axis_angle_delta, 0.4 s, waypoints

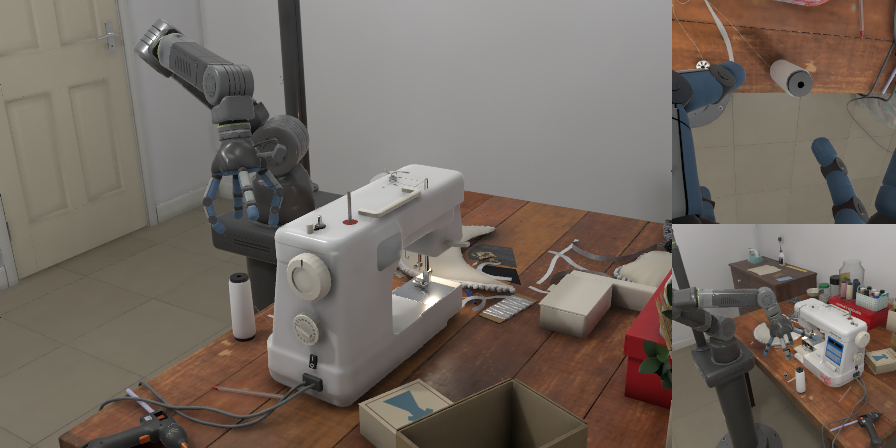R 209 -332 214, 25 -21 -95, -64 -77 1, 79, tips 0 -48 147, 115 0 129, 0 47 147, -115 0 129. Camera 1131 -1306 718, -55 75 -36, 81 58 -5

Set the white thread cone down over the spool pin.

position: -0.6 -1.3 -2.8; rotation: -0.38 -0.56 -0.74 1.8; gripper: 7.6; thumb: 0.0 0.2 0.0; index: 0.0 0.0 0.1; middle: 0.0 -0.1 -0.1; ring: 0.0 0.0 0.1
